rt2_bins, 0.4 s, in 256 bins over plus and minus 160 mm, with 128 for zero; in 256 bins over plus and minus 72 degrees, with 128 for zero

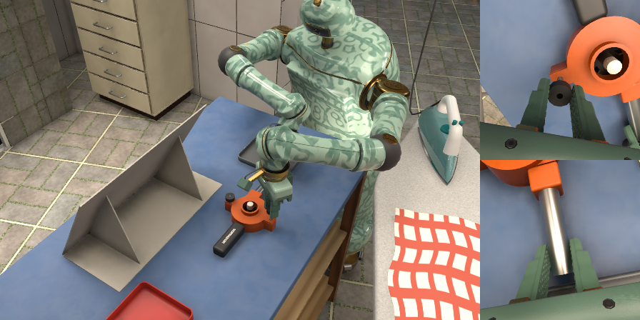R 562 177 839, 53 18 -83, 33 -94 1, 24. L 672 308 895, 0 0 -100, -27 -96 0, 24. Base. Camera 1200 868 1722, -46 -60 -66, -79 61 0

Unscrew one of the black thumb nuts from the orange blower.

0 128 128 128 128 128 128 255 126 129 131 128 128 119 255 128 128 128
